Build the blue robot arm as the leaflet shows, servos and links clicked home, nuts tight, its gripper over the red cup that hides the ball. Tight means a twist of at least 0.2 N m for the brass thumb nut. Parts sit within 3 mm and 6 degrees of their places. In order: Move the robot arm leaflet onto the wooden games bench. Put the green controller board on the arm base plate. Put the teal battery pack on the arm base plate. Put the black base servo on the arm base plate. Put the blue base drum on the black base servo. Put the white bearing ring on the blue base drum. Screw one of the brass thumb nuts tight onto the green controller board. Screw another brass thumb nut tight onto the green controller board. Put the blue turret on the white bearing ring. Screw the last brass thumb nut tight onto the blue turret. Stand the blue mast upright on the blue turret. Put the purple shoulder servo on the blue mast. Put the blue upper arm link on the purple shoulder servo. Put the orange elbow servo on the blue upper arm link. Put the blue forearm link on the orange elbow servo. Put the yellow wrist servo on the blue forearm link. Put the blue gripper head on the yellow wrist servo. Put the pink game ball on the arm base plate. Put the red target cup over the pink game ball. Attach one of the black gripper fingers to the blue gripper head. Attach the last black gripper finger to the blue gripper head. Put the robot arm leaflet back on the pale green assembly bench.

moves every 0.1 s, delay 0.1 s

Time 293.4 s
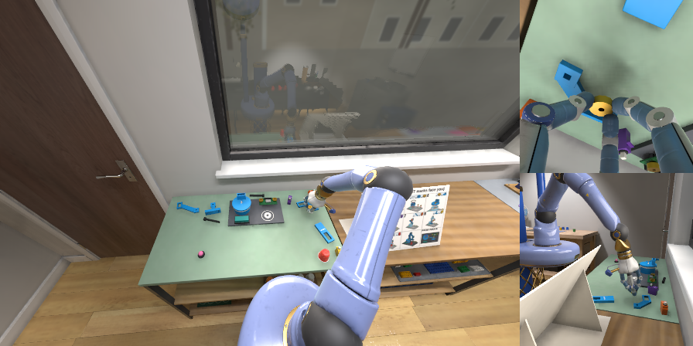C541 R569694397490596527403497475018t500477648i511509648m492510647e576576324

R501506497t500506498
Rt500509497m503493497
Rt500511497
Rt500512496
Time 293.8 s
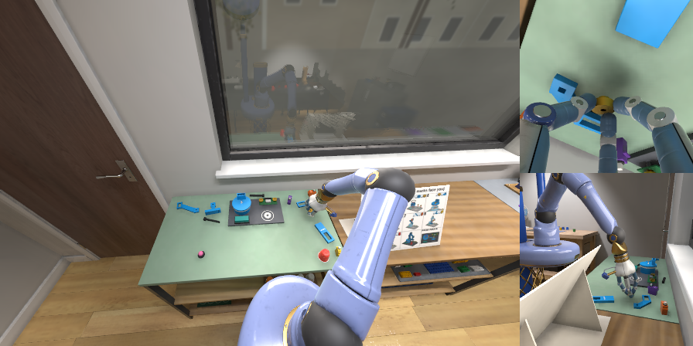C541 R570697395490596526403497474016t500479648i512510649m491508647e577577324

R501500500500499501500t500513495
R502502499503499506500t500514493
R503504498507500511500
R504504497509500513500
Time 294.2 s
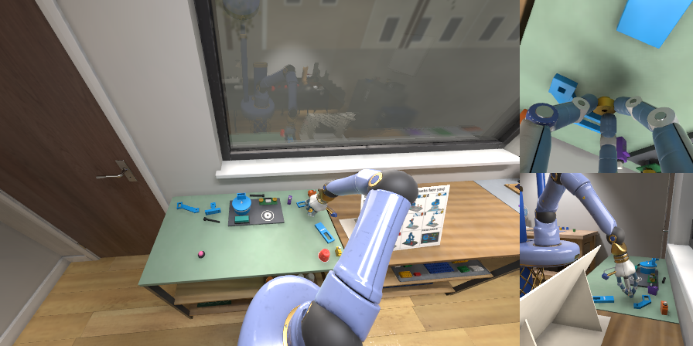C541 R570697395486595528404494474016t500481647i512511649m490508647e581578322

R504504498509499513500
R503503499507499511500
R503502499505499508500
hold
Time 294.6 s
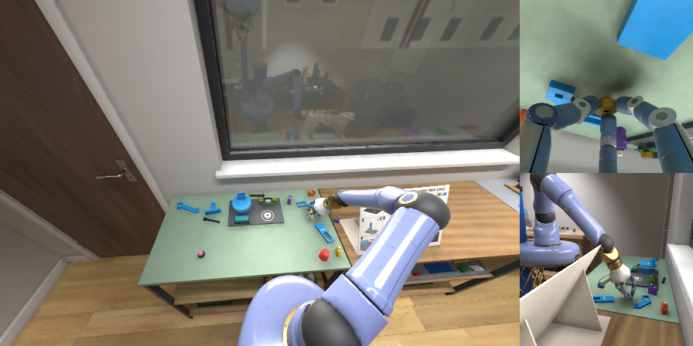C541 R571699395470588538406480471016t500483646i513512649m490509647e597588313

R500500500501500502500
R500500500
hold
R500500500
